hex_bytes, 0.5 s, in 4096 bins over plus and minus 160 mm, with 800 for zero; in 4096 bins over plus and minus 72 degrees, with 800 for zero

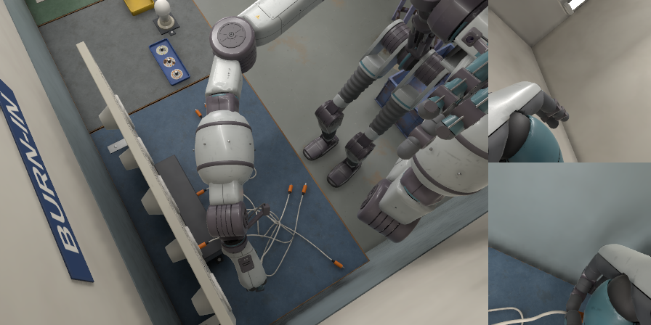R 38 1097 88, 0 100 0, 35 0 -94, 0, tips 24 49 133, 27 67 136, 9 55 87. L 204 376 178, -79 27 -55, 22 96 15, 119, tips 21 14 152, 30 -130 154, 6 -130 154. Base. Camera 2021, 2 94 35, 100 -2 0

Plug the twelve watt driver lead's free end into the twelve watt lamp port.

71488C81D7FA8047DDFFF80B8287F380C7E47F4800800800800800800800800800000800800800800800800800800800800800800
